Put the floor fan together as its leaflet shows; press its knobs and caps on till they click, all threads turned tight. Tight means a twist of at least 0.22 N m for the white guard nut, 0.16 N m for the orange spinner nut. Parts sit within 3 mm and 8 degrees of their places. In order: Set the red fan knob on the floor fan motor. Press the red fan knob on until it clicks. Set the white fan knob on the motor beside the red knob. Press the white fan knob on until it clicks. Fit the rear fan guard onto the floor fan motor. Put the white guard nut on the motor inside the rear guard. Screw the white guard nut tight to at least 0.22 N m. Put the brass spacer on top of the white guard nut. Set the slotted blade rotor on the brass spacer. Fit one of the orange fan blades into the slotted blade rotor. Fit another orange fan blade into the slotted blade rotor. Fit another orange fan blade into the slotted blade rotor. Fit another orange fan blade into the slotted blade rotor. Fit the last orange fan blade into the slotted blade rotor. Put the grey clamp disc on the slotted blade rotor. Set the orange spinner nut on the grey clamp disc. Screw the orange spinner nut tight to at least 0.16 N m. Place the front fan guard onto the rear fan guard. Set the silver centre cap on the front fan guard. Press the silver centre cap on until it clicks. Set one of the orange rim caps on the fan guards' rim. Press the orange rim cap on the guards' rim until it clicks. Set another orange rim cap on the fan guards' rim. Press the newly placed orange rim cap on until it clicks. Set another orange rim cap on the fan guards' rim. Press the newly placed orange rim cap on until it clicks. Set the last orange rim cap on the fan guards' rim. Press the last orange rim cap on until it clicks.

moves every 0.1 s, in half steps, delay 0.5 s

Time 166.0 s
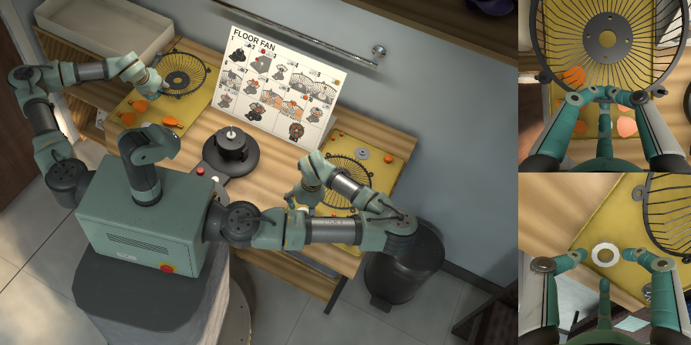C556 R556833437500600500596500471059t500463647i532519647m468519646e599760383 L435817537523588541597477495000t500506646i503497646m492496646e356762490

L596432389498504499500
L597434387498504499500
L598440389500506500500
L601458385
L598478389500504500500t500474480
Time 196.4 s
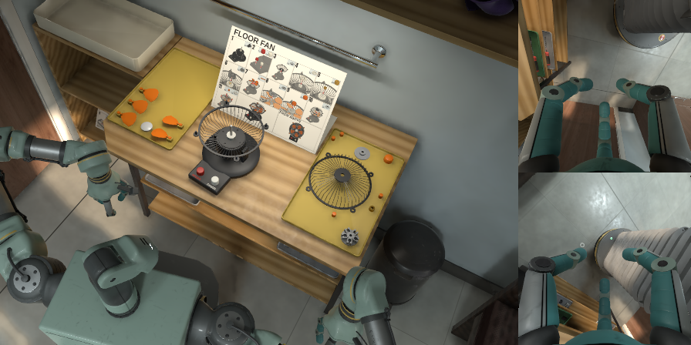C556 R562805324479591463403486520060t500462646i533519647m467519647e581763277 L414813427500600500523500403041t500528647i525486646m476486646e345743422

R498556499e502554501 L498558499e502556504
R498552499e500552503 L498554499e500552503
R498548499e502548501 L498548499e502548501
R498548499e502548501 L498548499e502550501
R498546499e500548503 L498546499e502548501
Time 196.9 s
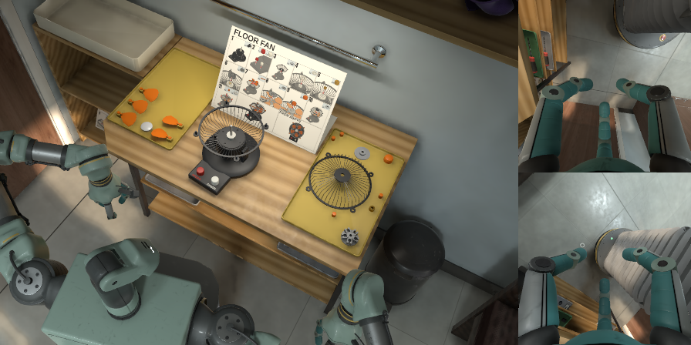C556 R562810324479591463403486520060t500462646i533519647m467519647e581768277 L414817426500600500523500403041t500528647i525486646m476486646e345747422

R498540499e502544504 L500542497e502544501
R498540499e500544503 L498542499e500544500
R497542498e502546501 L498542499e500546500
R497544498e500548503 L497544498e500548500
R498544499e500546503 L498544499e500546500
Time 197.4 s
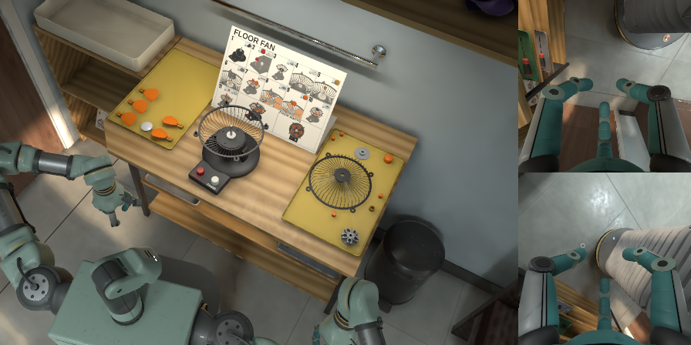C556 R562822324479591463403486520060t500462646i533519647m467519647e581779276 L414829427500600500523500403041t500528647i525486646m476486646e345759422

R498544499e502546504 L498544499e500548500
R498548499e500550503 L498548499e500552500
R498548499e502552504 L498548499e500552500
R498550499e500554503 L498550499e500552500
R498550499e500552503 L498552499e502552501
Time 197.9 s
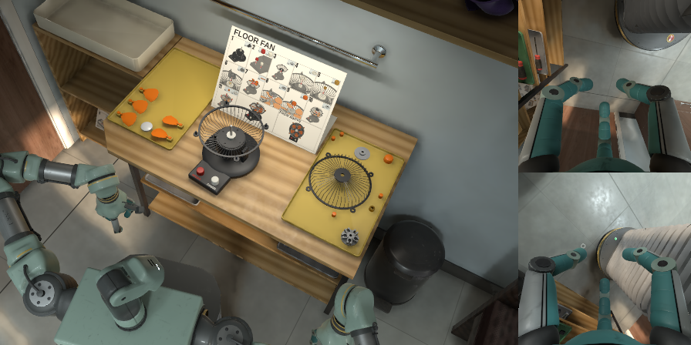C556 R562832324479591463403486520060t500462646i533519647m467519647e581789276 L414840427500600500523500403041t500528647i525486646m476486646e345769422

R498546499e500548503 L498546499e502550501
R498542499e502544501 L498544499e500546500
R498546499e502548501 L498546499e500550500
R498548499e500552503 L498550499e500552500
R498548499e500552503 L500550497e502552501
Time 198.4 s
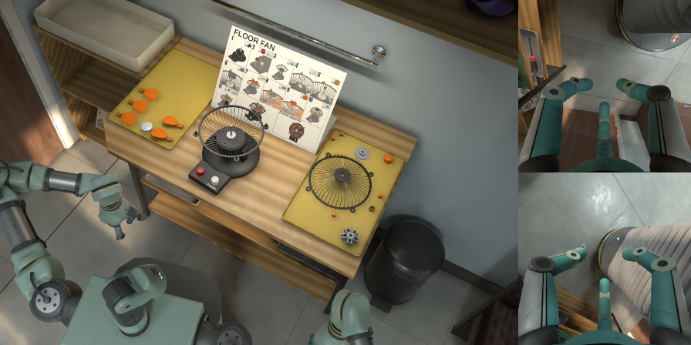C556 R562843324479591463403486520060t500462646i533519647m467519647e581800276 L414850427500600500523500403041t500528647i525486646m476486646e345780422

R498546499e500550503 L498548499e500550500
R498548499e502550501 L498548499e500550500
R498550499e500552503 L498550499e500552500
R498550499e500554503 L498550499e500552500
R498544499e500550503 L498546499e500550500
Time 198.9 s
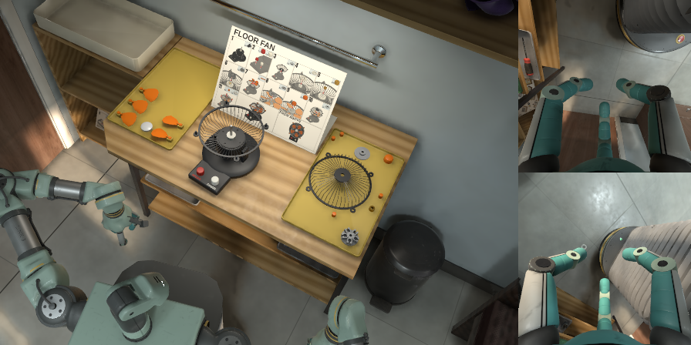C556 R562854324479591463403486520060t500462646i533519647m467519647e581811276 L414862427500600500523500403041t500528647i525486646m476486646e345791422

R498536499e502544504 L498536499e500544500
R498526499e502534504 L498526499e501534498
R498516499 L498514499e501522498
hold
hold
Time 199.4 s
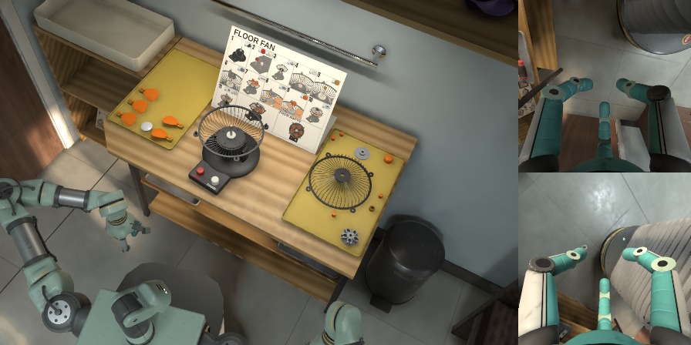C556 R562866324479591463403486520060t500462646i533519647m467519647e581823277 L414873427500600500523500403041t500528647i525486646m476486646e345802422

hold
hold
hold
hold
R509532509504496501500e500506503
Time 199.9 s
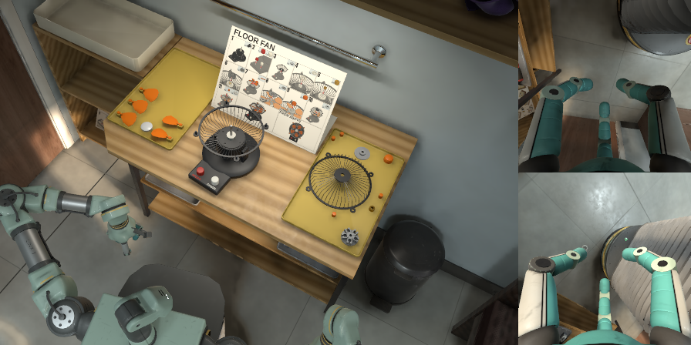C556 R562872324479591463403486520060t500462646i533519647m467519647e581830277 L414879427500600500523500403041t500528647i525486646m476486646e345809422

R517570517508490499500e500510503
R527612527513486499500e502520501
R531632532516484499500e504526508
R534642535517482500500e507534515
R535644537518480499500e511532523
R533646536518480496500e515526531
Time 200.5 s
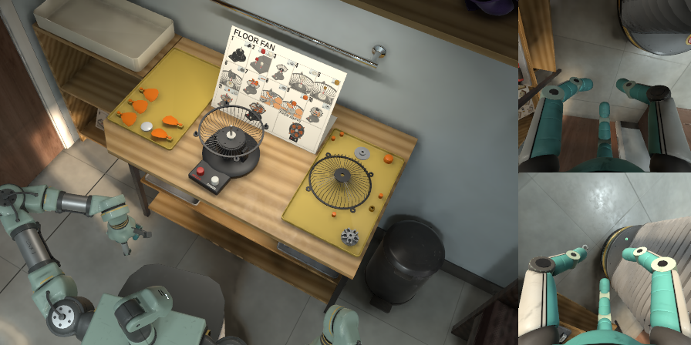C556 R563874325479591464403485518060t500462646i533519647m467519647e581830277 L414879427500600500523500403041t500528647i525486646m476486646e345809422

R528648533518480496500e525500548
R520648527518480496500e533480566
R509650521518480496500e541470589
R499652514519480494500e544482616
R490652510519478494500
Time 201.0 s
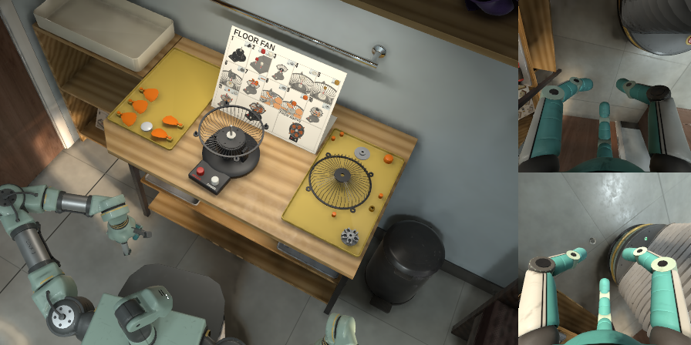C556 R570904332483594471401484504060t500462646i533519647m467519647e582835279 L414879427500600500523500403041t500528647i525486646m476486646e345809422

R478650504518478496500e526530635
R470646500518480496500
R462644497518480496500
R458642494516480495500
R456630493515482496500
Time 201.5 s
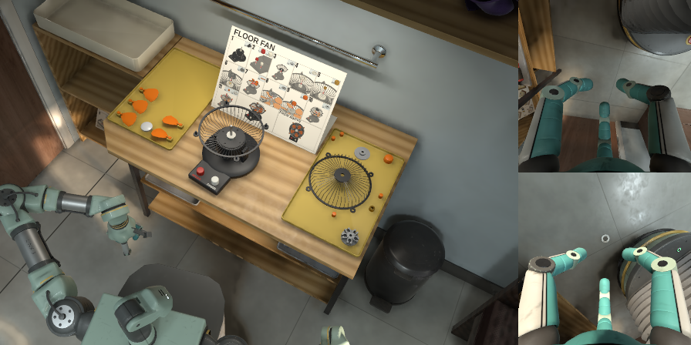C556 R573938338490598481402488487060t500462646i533519647m467519647e590833296 L414879427500600500523500403041t500528647i525486646m476486646e345809422

R461616492512486497500
R466600492511488495500t500499500i501500500m499501500
R470590493508488496500e462594477
R472582494508488496500e459590448
R476576492508490496500e453586421
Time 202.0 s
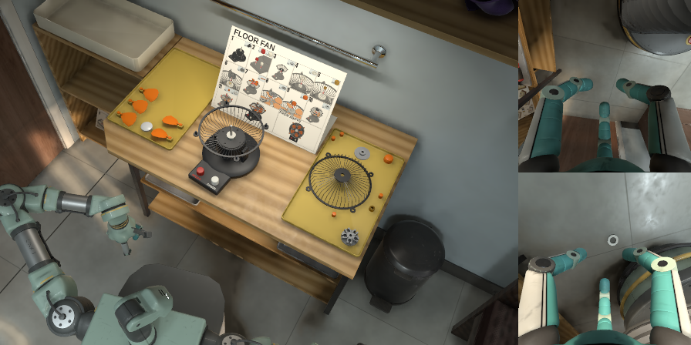C556 R567971338496600491405493470060t500462646i533519647m467519647e592846324 L414879427500600500523500403041t500528647i525486646m476486646e345809422

R474578491508492496500e447586430
R473584490e441586452
R467592491
R461596492
R460592493
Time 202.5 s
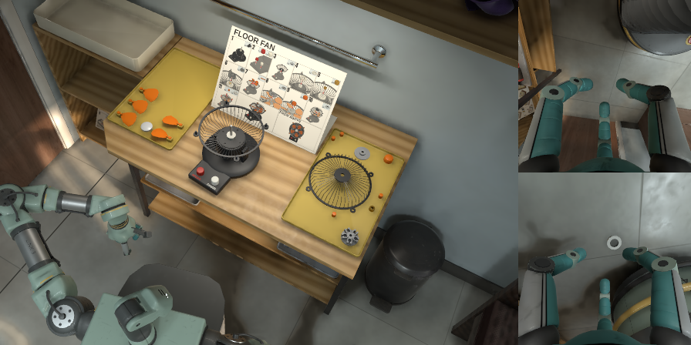C556 R560993337498600498408498461061t500461646i533519647m467520647e585868325 L414879427500600500523500403041t500528647i525486646m476486646e345809422

R468576494
R476556495
R485534497
R490520497
hold
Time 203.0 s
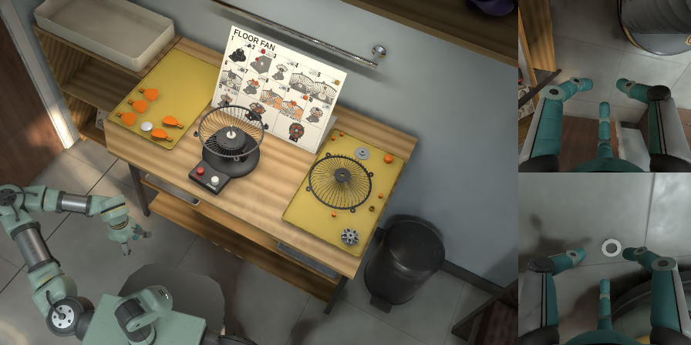C556 R553999335499600500409500458061t500461646i533519647m467520647e572887316 L414879427500600500523500403041t500528647i525486646m476486646e345809422

hold
hold
hold
hold
hold
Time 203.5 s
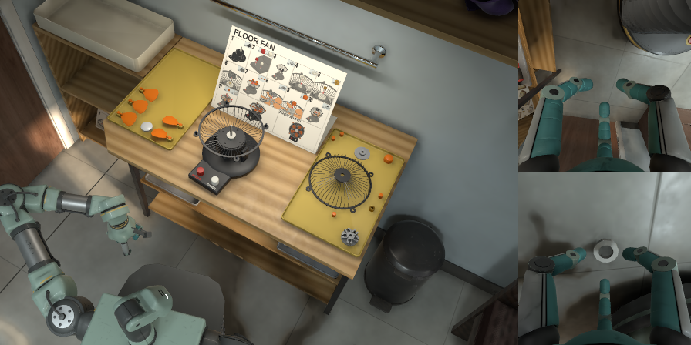C556 R548999334500600500409500458061t500461646i533519647m467520647e561897318 L414879427500600500523500403041t500528647i525486646m476486646e345809422

hold
R502498501
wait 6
R498518499500504500500
R494536498498508499500
R491548499498510499500
R493546500500510500500e449538532
R497540498500506500500
R500534500
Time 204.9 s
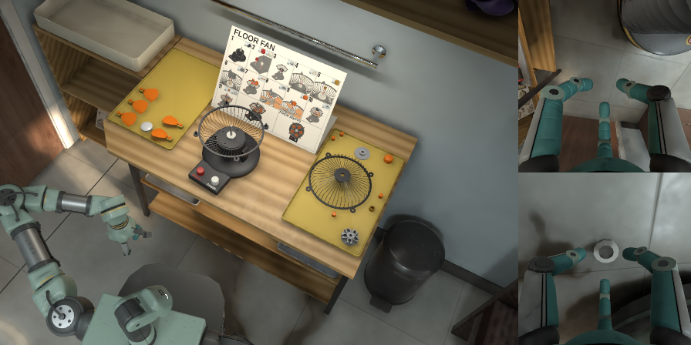C556 R548999334500600500409500458061t500461646i533519647m467520647e561898318 L414879427500600500523500403041t500528647i525486646m476486646e345809422

R502520501
hold
hold
hold
R498498499
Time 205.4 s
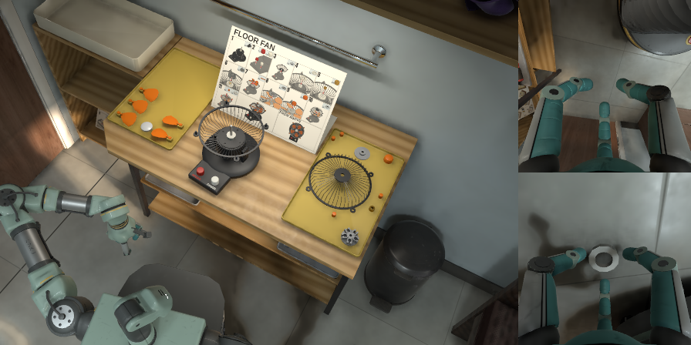C556 R547999334500600500407500464061t500461646i533519647m467520647e552905323 L414879427500600500523500403041t500528647i525486646m476486646e345809422

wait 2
R498500499
hold
R498502499
hold
R499500502
R500498500
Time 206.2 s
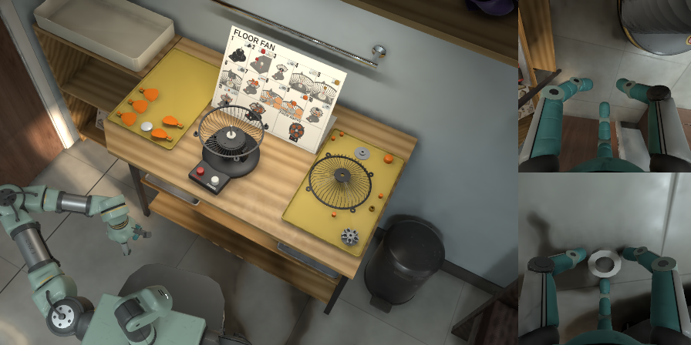C556 R547999334500600500407500464061t500461646i533519647m467520647e547907326 L414879427500600500523500403041t500528647i525486646m476486646e345809422

hold
Rm499500500
hold
hold
hold
Rt500505500i496498500m504497500
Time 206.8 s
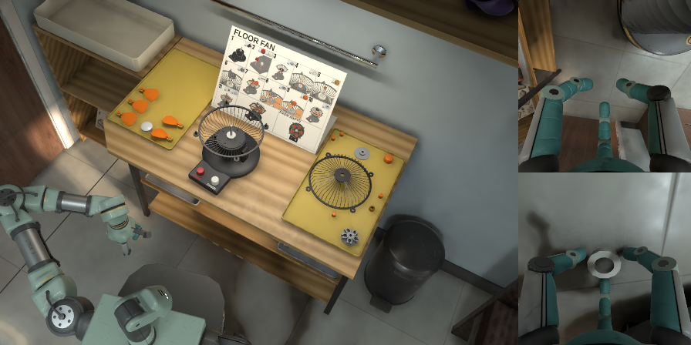C556 R547999334500600500407500464062t500461646i534519647m467520646e547908326 L414879427500600500523500403041t500528647i525486646m476486646e345809422

hold
Rt500505500i496498500
Rt500505500i496497500m504498500
Rt500505500i496497500m504498500
Rt500505500i496497500m504498500
Rt500505500i495498500m504498500
Rt500501500i499500500m501500500
Rt500503499i495497498m505497499
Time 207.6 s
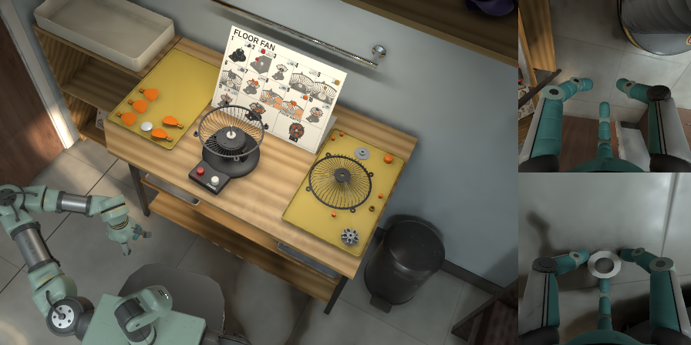C556 R547999334500600500407500464053t500466646i530518647m470517646e547908326 L414879427500600500523500403041t500528647i525486646m476486646e345809422

Rt500506498i490494497m509494497
Rt500509497i488493496m512493496
hold
hold
hold
hold
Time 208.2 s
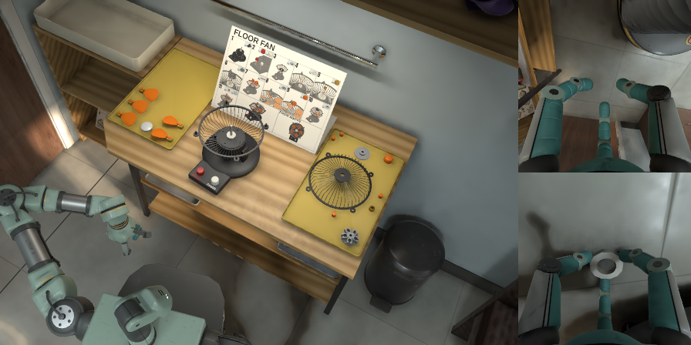C556 R547999334500600500407500464046t500471647i527516647m472517647e547907326 L414879427500600500523500403041t500528647i525486646m476486646e345809422

hold
R497488498
R498476499
R504464501
R509460504
R510460503
R509464501
R507472500
R504482501
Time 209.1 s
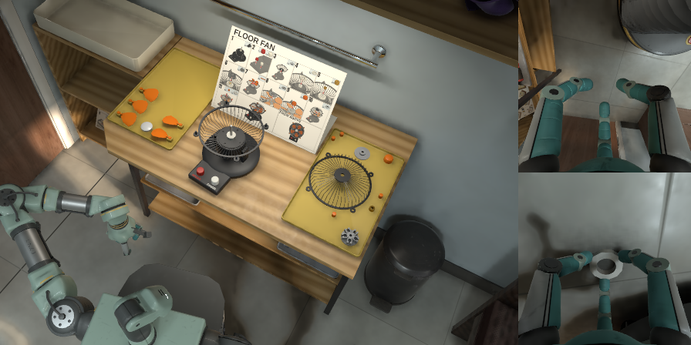C556 R547999333500600499407500464044t500471646i527515646m473516646e549906324 L414879427500600500523500403041t500528647i525486646m476486646e345809422

R502490501
hold
hold
hold
hold
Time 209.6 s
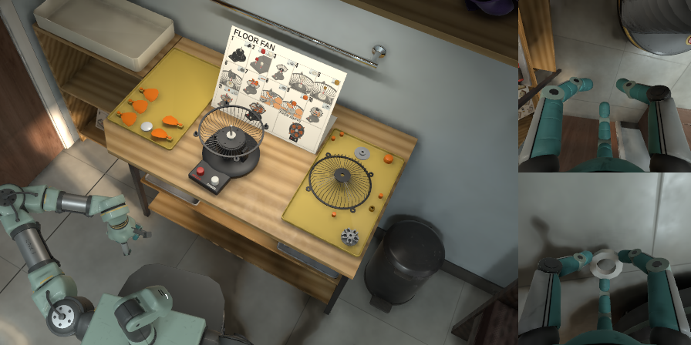C556 R549999334500600499407500464044t500471646i527515646m473516646e558900320 L414879427500600500523500403041t500528647i525486646m476486646e345809422

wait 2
R500496500 L498496499
R500490500e500492500 L498490499e502492501
R500480500e500482500 L498480499e502482501
R500468500e500470500 L501468498e502470501
R498458499e500460500 L501458498e502462501
R498448499e503452500 L501450498e502454501
R498440499e508444496 L498440499e500446500
R500440500e508444496 L498440499e500446500
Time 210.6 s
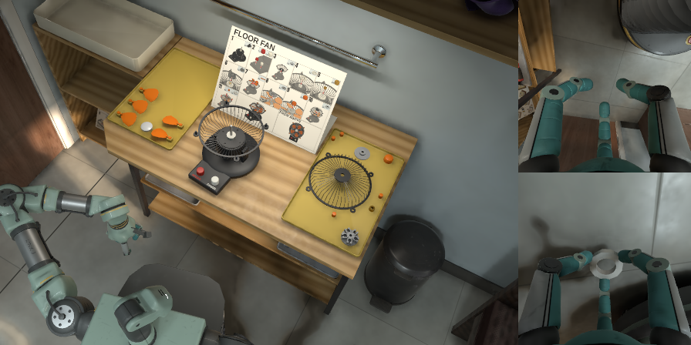C556 R549999334500600500407500464044t500471646i527515646m473516646e559899319 L414879427500600500523500403041t500528647i525486646m476486646e345809422

R500444500e504448498 L498444499e500450500
R500448500e500450500 L498448499e502452501
R501448498e499450502 L498448499e502452501
R500446500e500448500 L498446499e502450501
R498444499e502446501 L500446497e502448501
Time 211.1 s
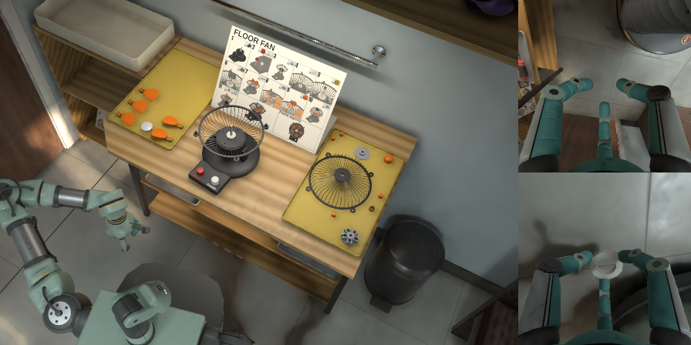C556 R549999334500600500407500464044t500471646i527515646m473516646e560890319 L414869427500600500523500403041t500528647i525486646m476486646e345800422

R498446499e499448502 L500448497e502448501
R500446497e500448503 L500446497e502448501
R500448500e499450502 L498448499e502450501
R500450500e499450502 L498450499e502452501
R500450500e498452503 L498452499e502452501
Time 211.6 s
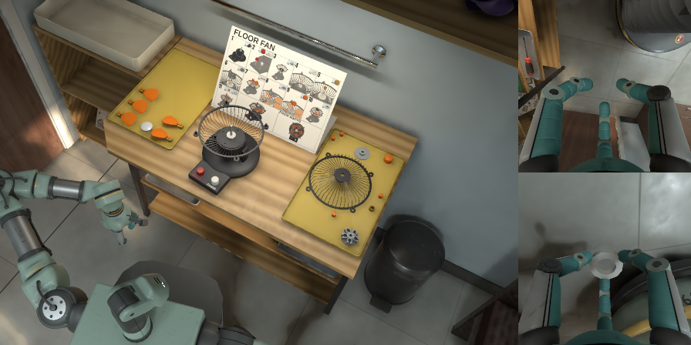C556 R549999334500600500407500464044t500471646i527515646m473516646e560879318 L414857427500600500523500403041t500528647i525486646m476486646e345789422

R500448500e499450502 L501448498e502450501
R500448500e499450502 L500448497e502450501
R500446500e500448500 L500446497e502450501
R498446499e502448501 L498446499e500450500
R498448499e500450503 L498448499e502452501
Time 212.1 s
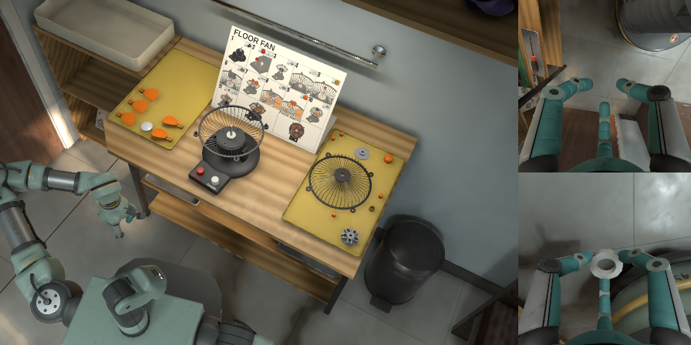C556 R549994334500600500407500464044t500471646i527515646m473516646e561867318 L414846427500600500523500403041t500528647i525486646m476486646e345777422

R498450499e499452502 L500450500e502452501
R500452500e498452503 L498452499e502452501
R500448500e499450502 L498448499e502450501
R500446500e502448501 L500446497e502448501
R500448500e500450500 L500446497e502450501
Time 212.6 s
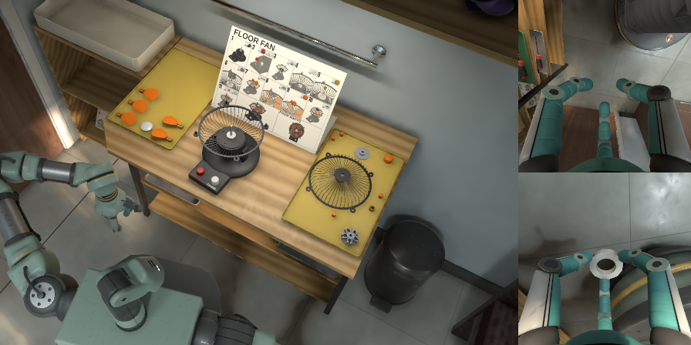C556 R549982334500600500407500464044t500471646i527515646m473516646e561856318 L414835426500600500523500403041t500528647i525486646m476486646e345766422

R498450499e499452502 L500450497e502454501
R498452499e498454503 L498452499e502454501
R498454499e495454506 L498456499e500456503
R500462500e489460509 L498462499e502458504
R500472500i490493496e490472507 L500472497e502470504
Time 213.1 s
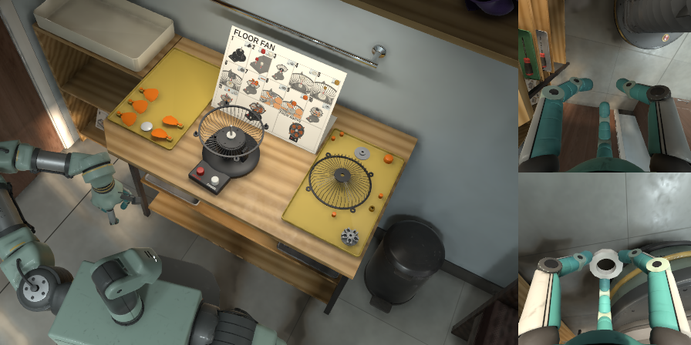C556 R549971334500600500407500464044t500471646i527515646m473516646e560845318 L414824427500600500523500403041t500528647i525486646m476486646e345755422

Re494484505
hold
L500496500
hold
hold
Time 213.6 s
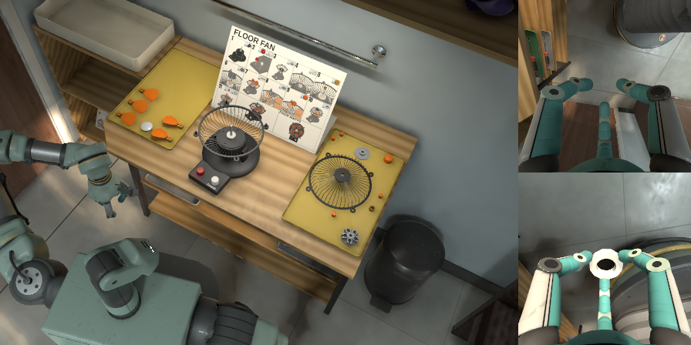C556 R549962334500600499407500464044t500471646i527515646m473516646e560835319 L414814427500600500523500403041t500528647i525486646m476486646e345745422

hold
R510462500503494500500
R519430501503488500500
R529400504500482500500e585418482
R528394506500478500500e581414490
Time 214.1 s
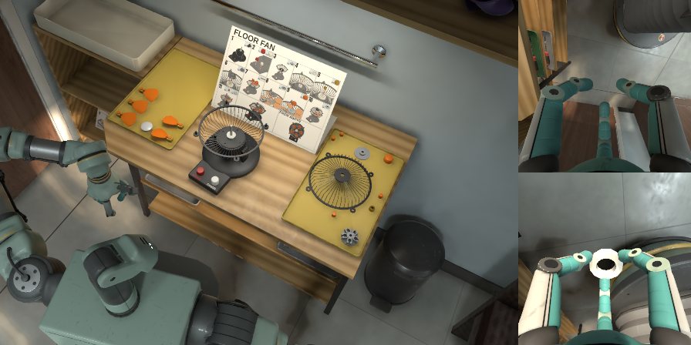C556 R549960334500600500407500464044t500471646i527515646m473516646e559833319 L414813427500600500523500403041t500528647i525486646m476486646e345743422

R531388508500474500500e577410489
R532386506502470501500
R533378512502458501500
R535372513500448500500
R537364517500438500500i489495497m510493496
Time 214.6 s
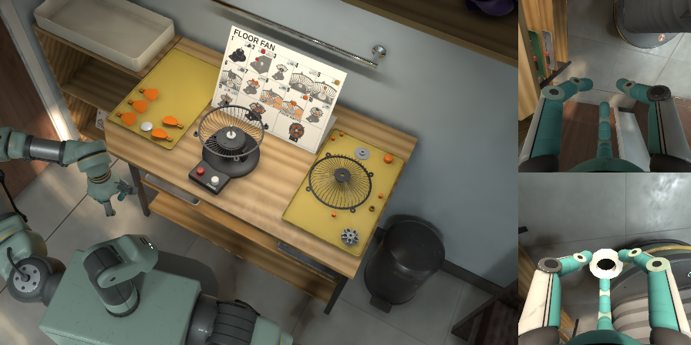C556 R552949335500600500410500457044t500471646i527515646m473516646e567826316 L414812427500600500523500403041t500528647i525486646m476486646e345743422

R538364515500436500500
R538364515500436500500
R535364516500436500500
R535364516500436500500
R534362517499434502500
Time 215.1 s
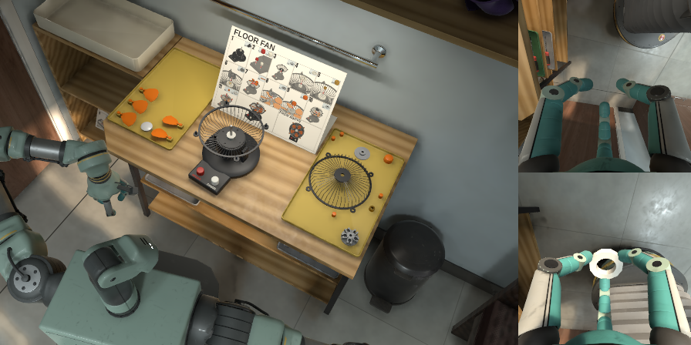C556 R560923337500600501426501432044t500471646i527515646m473516646e583804314 L414812427500600500523500403041t500528647i525486646m476486646e345743422

R530362520500434500500
R525362520500434500500
R519362521500434500500
R516362522500434500500
R511360523500434500500e481420454
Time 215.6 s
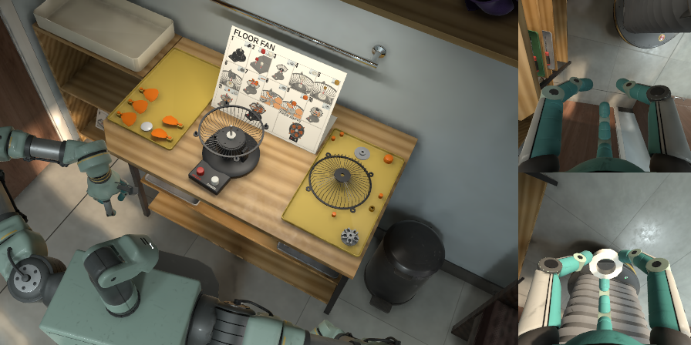C556 R569893341500600501467501406044t500471646i526515647m473515646e592778310 L414812427500600500523500403041t500528647i525486646m476486646e345743422

R507360525500434500500i490493496m511495496e479430455
R500360524500434500500
R496360526500434500500
R493360527500434500500
R492360529500434500500
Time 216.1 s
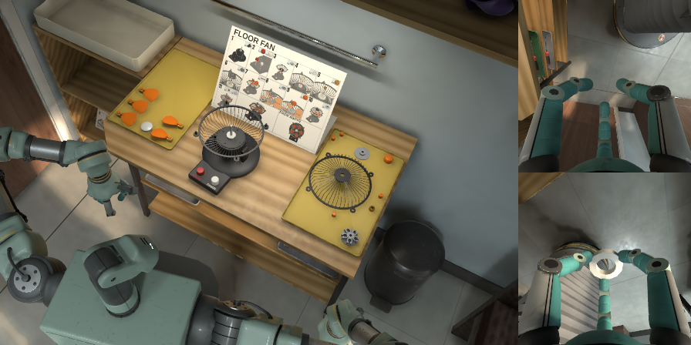C556 R574863346500600501516501401044t500471646i526515647m473515646e591756300 L414812427500600500523500403041t500528647i525486646m476486646e345743422

R489362529500434500500
R486364532500434500500e490468497
R481372543500434500500
R476386554500436500500
R474414560500444500500
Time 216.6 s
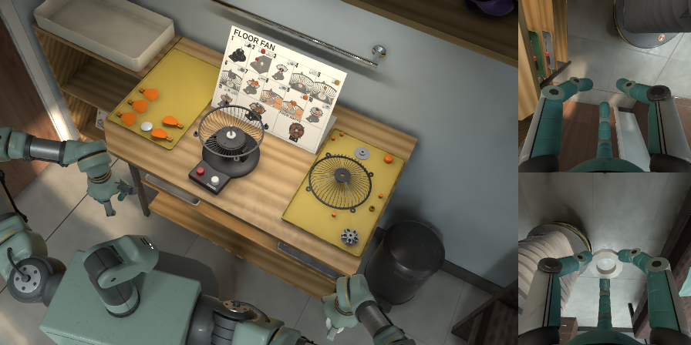C556 R574832352500600501561501421044t500471647i527514647m473516646e586741291 L414812427500600500523500403041t500528647i525486646m476486646e345743422

R471438560500452500500i489495496m510493497
R472454559500460500500e527518572
R472462559500464500500e517492575
R472468556500468500500e504462572
R478478541502476501500e498464553
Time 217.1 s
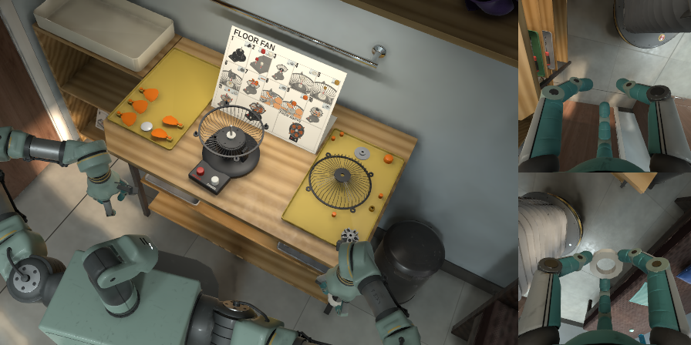C556 R570804361500600501591500459044t500471647i527514647m473516646e584733292 L414812427500600500523500403041t500528647i525486646m476486646e345743422

R486488522e497476528 L497498498
Re500494507
hold
hold
hold
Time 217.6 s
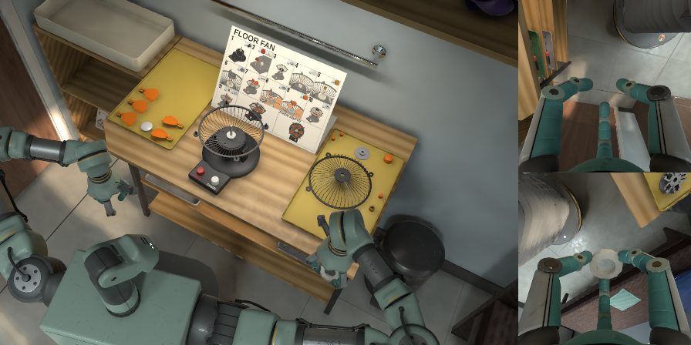C556 R564795374500600499599500488044t500471646i526515646m472515647e588733307 L414812427500600500523500403041t500528647i525486646m476486646e345743422

hold
hold
R498496496
hold
hold
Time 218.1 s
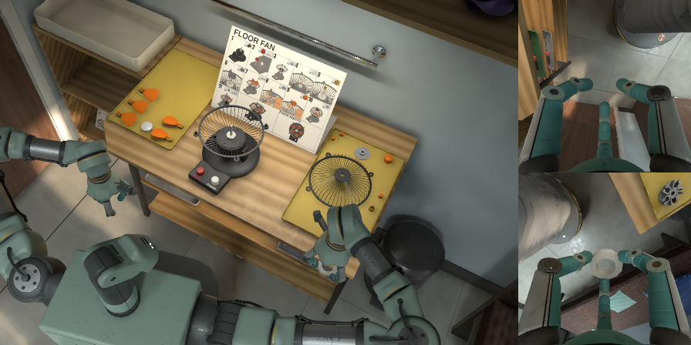C556 R563795376500600501600500491044t500471646i526515646m472515647e588731310 L414812427500600500523500403041t500528647i525486646m476486646e345743422

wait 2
Ri491494497m511495496 B505499501
B515496502
B527492504
B539489506
B548487508
B555485509
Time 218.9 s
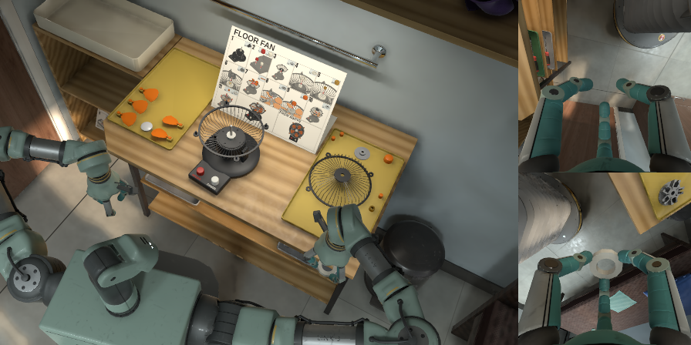C556 R563795376500600501600500491044t500471646i526515646m472515647e588731310 L414812427500600500523500403041t500528647i525486646m476486646e345743422

R499498502 B558484510
B559484510
B557485509
B553486508
B545488507
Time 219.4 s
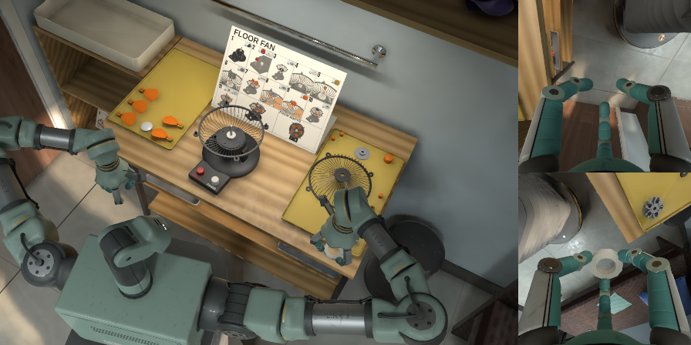C556 R569795390500600501600500493044t500471646i527515647m473516646e595730325 L419812439500600500524500403041t500528647i525486646m476486646e350743433

B536490506
B524493504
Ri489495496m510493496 B512497502
hold
hold
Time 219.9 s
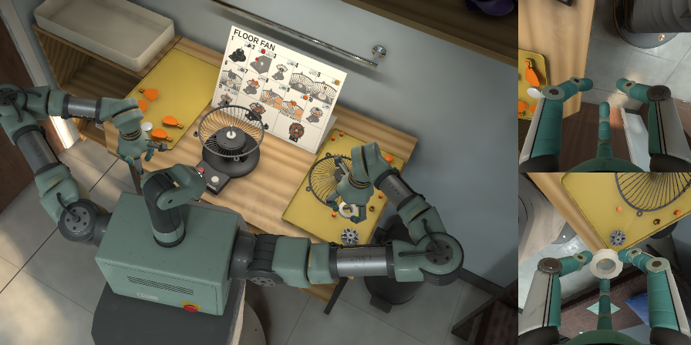C556 R581795420499600500600501496044t500471646i527515647m473516646e609731355 L430813464500600500527500404041t500528647i525486646m476486646e361743456

hold
hold
hold
hold
hold
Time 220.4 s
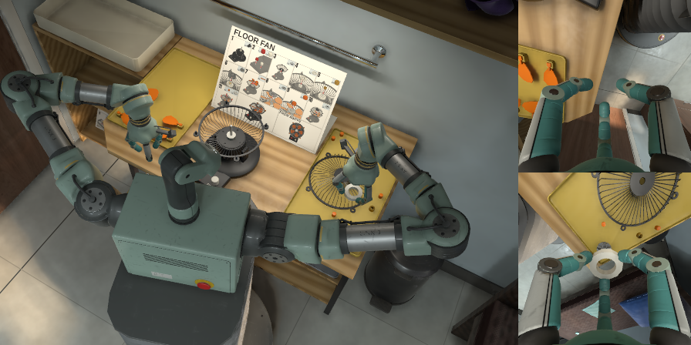C556 R585795432499600500600501497044t500471647i527515647m473515646e614731367 L434812474500600500528500404041t500528647i525486646m476486646e364743464

hold
hold
hold
hold
R508518476500492500500
